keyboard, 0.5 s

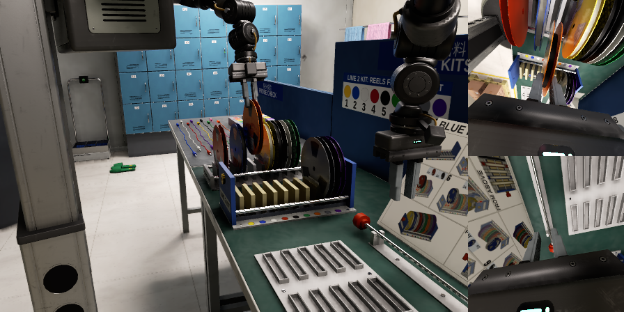R 316 272 651, 0 100 0, -97 0 -25, 22. L 48 156 1113, 8 94 -32, 97 0 25, 14. Base. Camera 413, -1 28 96, 100 3 0

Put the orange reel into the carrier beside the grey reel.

L> d55 r35 s83 x4
